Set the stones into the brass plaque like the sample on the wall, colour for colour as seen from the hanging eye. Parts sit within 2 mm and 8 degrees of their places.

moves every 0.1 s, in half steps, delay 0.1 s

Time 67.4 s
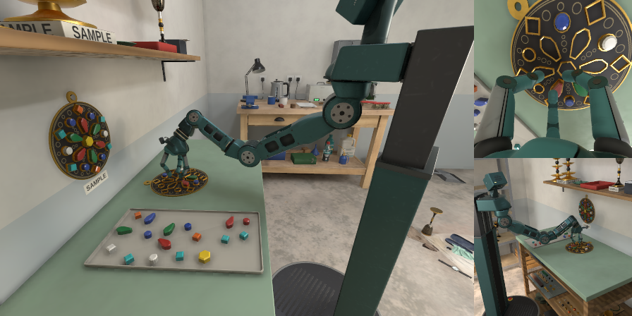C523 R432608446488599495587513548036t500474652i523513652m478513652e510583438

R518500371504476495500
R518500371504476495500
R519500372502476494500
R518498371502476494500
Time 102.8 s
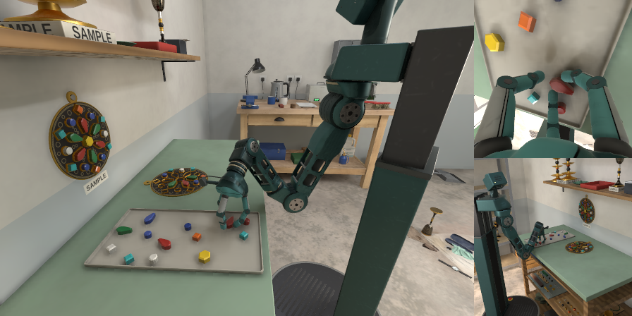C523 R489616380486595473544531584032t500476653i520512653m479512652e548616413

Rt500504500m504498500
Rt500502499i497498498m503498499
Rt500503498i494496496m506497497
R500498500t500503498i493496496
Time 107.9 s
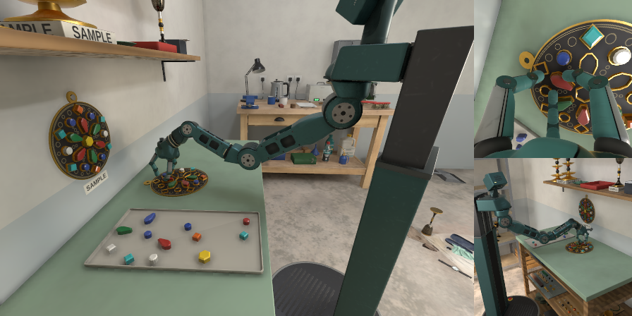C523 R417612453473596501596527508035t500475652i523513652m478513652e509582436

R513476481529426476500t500503499i496498499m503498499
R511472480530414478500t500498501i502501502m498501502
R507472479531406483500m498501501
R503474480529402489500
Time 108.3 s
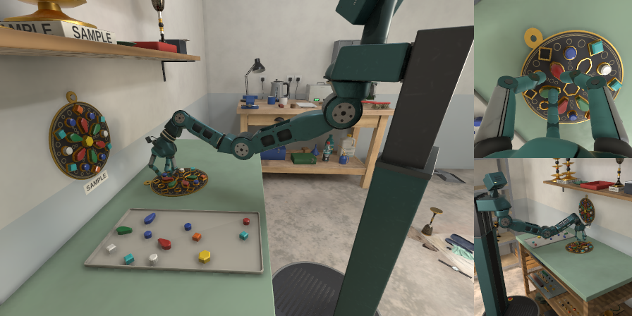C523 R420607450486598511581505558028t500477651i519511651m481511651e503571436

R496476480528400492500
R494480481528400497500
R491486482529400501500
R491494489531400502500
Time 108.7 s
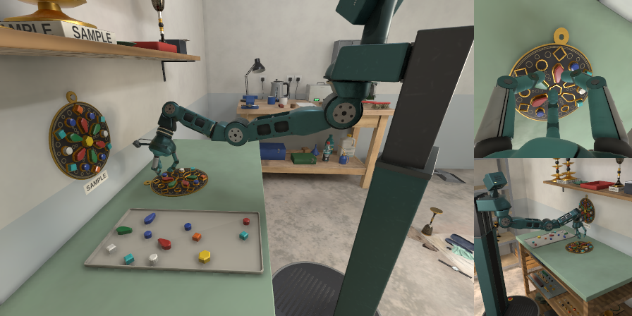C523 R419602446479596521521483596032t500476652i521512653m479512652e498558435

R492496493533402502500
R491502501536404499500
R493508508540404499500
R494508511544404496500
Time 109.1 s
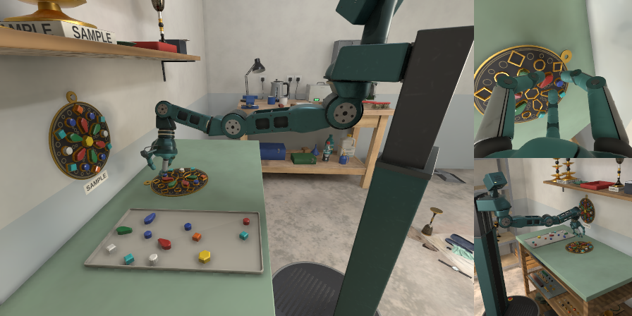C523 R417601445462590523454461579032t500476652i521512653m479512652e495549432

R495512515547408492500
R496506513549410491500
R498508506553410486500
R502504494554412482500
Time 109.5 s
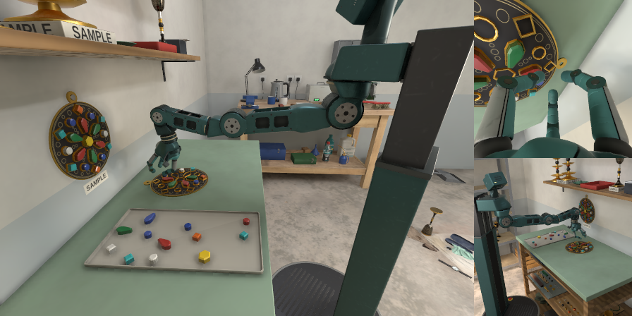C523 R416603447451584521417447515033t500476652i521512653m478512652e494551428

R506500477554414478500
R515500448555416474500
R526498422554416471500
R542498400549422472500
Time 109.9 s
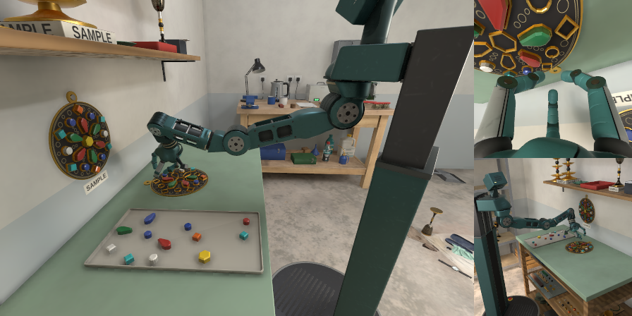C523 R417603442450584522424469444033t500476652i521512653m478512652e497564418

R552500389542430474500
R559502385535440476500
R565504387530446478500
R572506391526452479500
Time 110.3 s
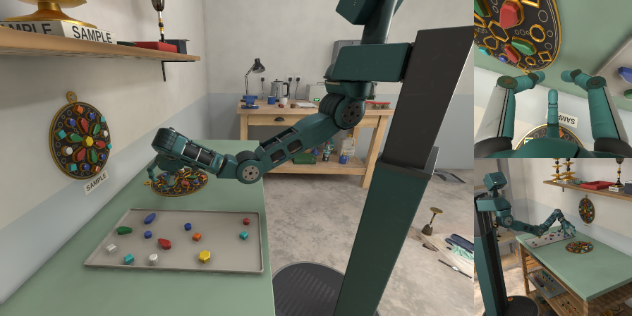C523 R428603420454586524462505408033t500476652i521512653m478512652e506581401

R579508396521454480500
R583508401519456481500
R590508408519456481500
R594508413518456483500
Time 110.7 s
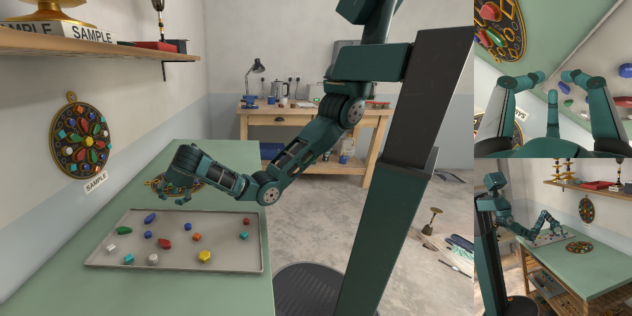C523 R444604397459588523497524403033t500476652i521512653m478512652e519593389

R599508419518456483500
R604508427518454483500
R610508435520454484500
R616508444520454484500
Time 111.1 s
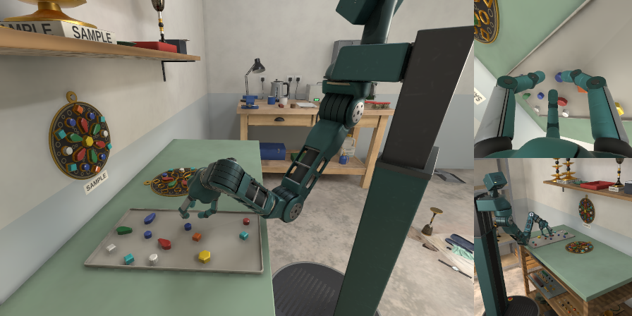C523 R466606380462590523532536413033t500476652i521512653m478512652e535602382

R616506454520454484500
R607504468520456485500
R595506479517462487500
R571506490514472490500
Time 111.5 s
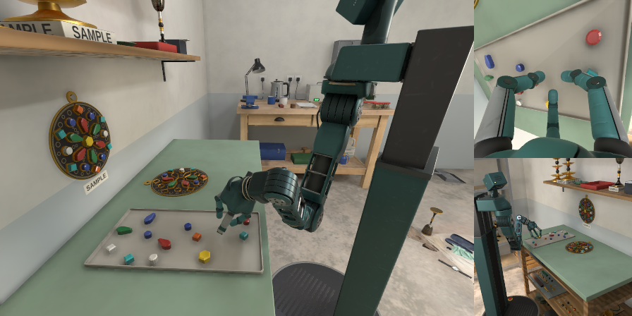C523 R490607370463590524563543435033t500476652i521512653m478512652e551610381

R547506497508480494500
R523508499505490497500
R507510498
R498506499501500498500
